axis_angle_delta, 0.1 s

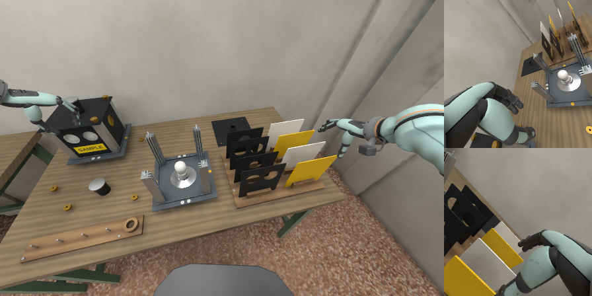R 487 -323 1037, 17 4 -98, 95 25 18, 81, tips 13 -10 103, 18 89 104, 3 90 105. L 438 425 1123, 0 0 -100, -82 57 0, 34, tips 13 -16 104, 18 -63 106, 3 -62 105. Base. Head 2 42. Camera 128 3 1393, 67 2 -74, 3 -100 0

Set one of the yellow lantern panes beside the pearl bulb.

right position: 0.0 0.0 -0.2; rotation: 0.18 0.88 -0.44 0.1; thumb: 0.0 0.2 0.1; index: 0.0 -0.2 0.1; middle: 0.0 -0.2 0.0
left position: 0.0 0.0 0.0; gripper: 3.4; thumb: 0.0 0.0 0.0; index: 0.0 0.0 0.0; middle: 0.0 0.0 0.0
base: 0.0 0.0 0.0
head: 0.1 0.0
